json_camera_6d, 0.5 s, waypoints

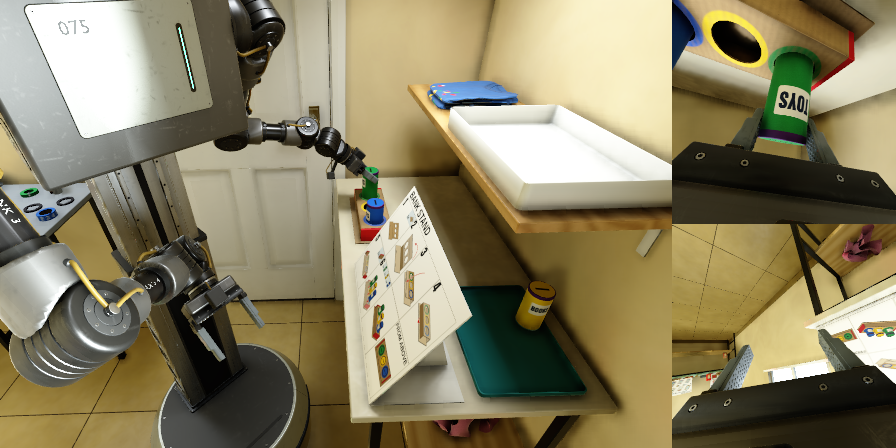R -199 236 721, 60 80 -4, 64 -45 62, 91. L 126 -172 1234, 73 44 52, -23 -56 80, 55. Base. Camera 700, -1 -82 -57
{"right": {"position": [-0.199, 0.236, 0.721], "rotation": [-0.479, 0.401, 0.781, 0.638, -0.453, 0.623], "gripper": 0.091}, "left": {"position": [0.126, -0.172, 1.234], "rotation": [-0.646, 0.700, 0.303, -0.232, -0.558, 0.797], "gripper": 0.055}, "base": [0.000, 0.000, 0.000]}

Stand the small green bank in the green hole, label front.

{"right": {"position": [-0.199, 0.236, 0.721], "rotation": [-0.479, 0.401, 0.781, 0.638, -0.453, 0.623], "gripper": 0.091}, "left": {"position": [0.127, -0.143, 1.254], "rotation": [-0.646, 0.701, 0.303, -0.232, -0.558, 0.797], "gripper": 0.053}, "base": [0.000, 0.000, 0.000]}
